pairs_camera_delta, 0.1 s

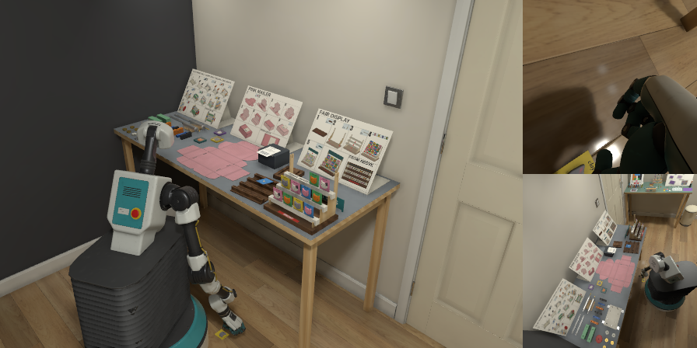R -147 806 2235, -17 85 50, 96 27 -12, 23, tips 17 20 106, 17 74 108, 6 43 74, -10 40 66, -22 39 60. Base. Camera 1798, 0 -88 -47

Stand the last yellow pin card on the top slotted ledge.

grip=+1 thumb thumb_x=+0 thumb_y=+0 thumb_z=+0 index index_x=+0 index_y=+0 index_z=+0 middle middle_x=+0 middle_y=+0 middle_z=+0 ring ring_x=+0 ring_y=+0 ring_z=-1 little little_x=+0 little_y=+0 little_z=+0 | base forward=+41 left=+36 turn_left=-7.1
